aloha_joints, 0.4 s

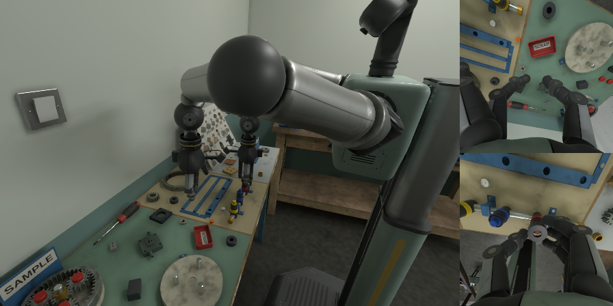R joints 106 -3 -110 100 -67 12 -102, 419 82 93, 1 0 -100, 43 -90 1, 29, tips 0 -22 145, 23 18 145, 0 24 147, -23 17 145. L joints 129 59 -128 113 -80 15 74, 468 361 172, -1 0 -100, -43 90 1, 20, tips 0 19 145, 23 -102 129, 0 -18 147, -23 -102 129. Torso joints 722. Base. Camera 120 790 553, 43 -80 -42, -88 -48 3
[2.244, 1.037, -2.237, 1.979, -1.388, 0.270, 1.294, 0.16, 0.000, 0.019, 0.145, 0.023, -0.102, 0.129, 0.000, -0.018, 0.147, -0.023, -0.102, 0.129, 1.856, -0.058, -1.912, 1.754, -1.174, 0.206, -1.782, 0.23, 0.000, -0.022, 0.145, 0.023, 0.018, 0.145, 0.000, 0.024, 0.147, -0.023, 0.017, 0.145, 0.722, 0.000, 0.000, 0.000]

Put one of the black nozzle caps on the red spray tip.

[2.243, 1.037, -2.237, 1.978, -1.388, 0.270, 1.294, 0.16, 0.000, 0.020, 0.145, 0.023, -0.103, 0.130, 0.000, -0.018, 0.147, -0.023, -0.102, 0.129, 1.840, -0.061, -1.924, 1.748, -1.165, 0.191, -1.785, 0.11, 0.000, -0.016, 0.142, 0.023, 0.018, 0.145, 0.000, 0.014, 0.144, -0.023, 0.016, 0.145, 0.722, 0.000, 0.000, 0.000]
